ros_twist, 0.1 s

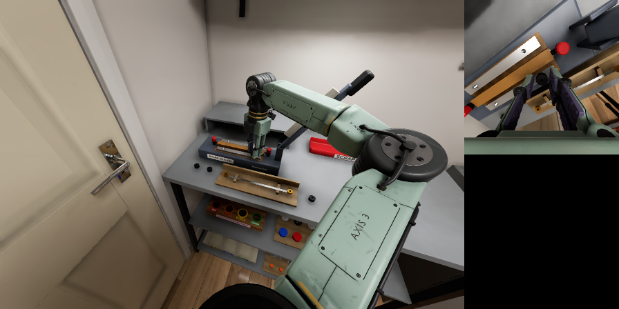R 766 48 92, 0 0 -100, -65 -76 0, 29. Base. Head 13 40. Camera 239 18 506, 75 17 -64, 22 -98 0

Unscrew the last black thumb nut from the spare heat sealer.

twist: {linear: {x: 0.000, y: 0.000, z: 0.000}, angular: {x: 0.00, y: 0.00, z: 0.00}}
gripper: {position: 0.014}
cmd_vel: {linear: {x: 0.000, y: 0.000}, angular: {z: 0.00}}
head: {pan: 0.00, tilt: 0.00}
